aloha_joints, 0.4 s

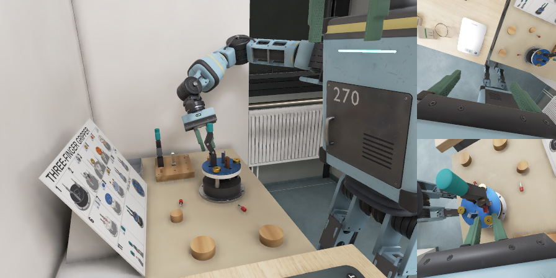R joints 110 55 -124 95 -49 60 118, 427 -264 149, -14 50 -86, 97 -9 -21, 24. L joints 124 39 -74 104 -58 115 -105, 336 184 481, 0 0 -100, 0 -100 0, 110. Torso joints 521. Base. Camera 663 553 473, -26 -91 -33, -96 29 -4
[2.161, 0.685, -1.293, 1.820, -1.018, 2.005, -1.828, 1.00, 1.926, 0.962, -2.172, 1.656, -0.861, 1.040, 2.068, 0.22, 0.521, 0.000, 0.000, 0.000]

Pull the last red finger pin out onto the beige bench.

[2.161, 0.685, -1.293, 1.820, -1.018, 2.005, -1.828, 1.00, 1.906, 0.940, -2.172, 1.660, -0.866, 1.008, 2.081, 0.22, 0.521, 0.000, 0.000, 0.000]
